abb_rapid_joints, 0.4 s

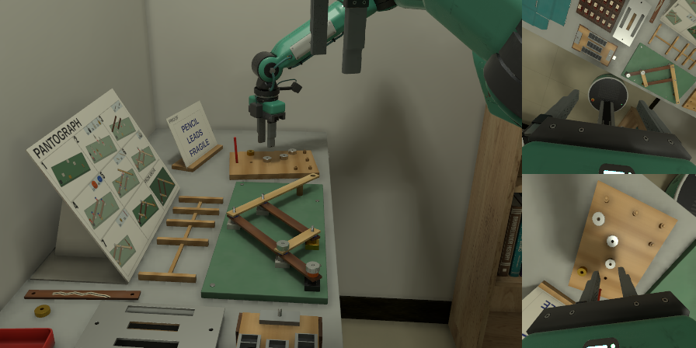R joints 23 89 -54 92 -93 58 -19, 412 -657 858, 1 -1 -100, -39 92 -2, 35. L joints 91 26 -65 108 100 -114 85, 493 73 1237, 0 0 -100, 0 -100 0, 110. Torso joints 718. Base. Camera 723 699 1361, -20 -90 -40, -98 21 0
T_ROB_R: MoveAbsJ [22.7,88.9,-53.8,91.7,-93.4,58.4,-19.2], vmax, fine, tool0;
T_ROB_R: g_MoveTo 34.6;
T_ROB_L: MoveAbsJ [91.3,25.9,-65.0,108.2,99.6,-113.9,84.5], vmax, fine, tool0;
T_ROB_L: g_MoveTo 110.0;
Set_torso [717.8];
Set_base [0.0,0.0,0.0];

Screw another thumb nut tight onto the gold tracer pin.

T_ROB_R: MoveAbsJ [21.2,85.7,-54.9,89.0,-95.3,56.0,-19.1], vmax, fine, tool0;
Set_base [0.1,0.0,0.0];
